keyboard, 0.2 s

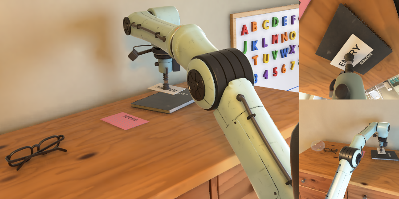R 26 258 999, -3 100 9, -14 -9 99, 0. Camera 305, -3 28 96, 100 9 0

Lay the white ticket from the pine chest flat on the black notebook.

> f2 s1 l1
